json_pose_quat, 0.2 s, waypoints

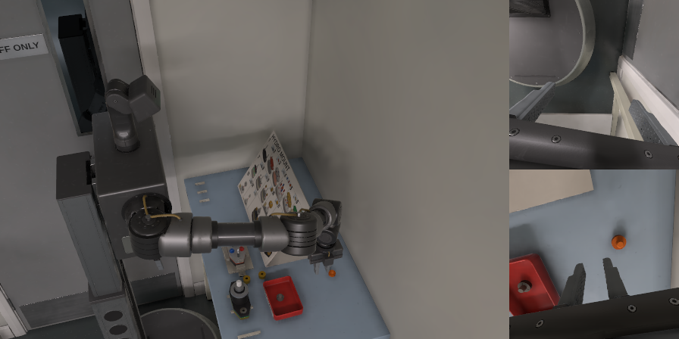R 593 -187 914, -1 0 -100, 100 0 -1, 27. L 71 274 588, 9 0 -100, 21 98 2, 110. Camera 113 -1164 2381, 18 71 -68, 97 -26 -1
{"right": {"position": [0.593, -0.187, 0.914], "rotation": [0.003, -0.708, -0.706, 0.002], "gripper": 0.027}, "left": {"position": [0.071, 0.274, 0.588], "rotation": [0.046, 0.107, 0.993, 0.003], "gripper": 0.110}}

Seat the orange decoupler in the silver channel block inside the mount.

{"right": {"position": [0.637, -0.178, 0.914], "rotation": [0.000, -0.708, -0.706, 0.000]}, "left": {"position": [0.071, 0.275, 0.587], "rotation": [0.046, 0.108, 0.993, 0.003]}}
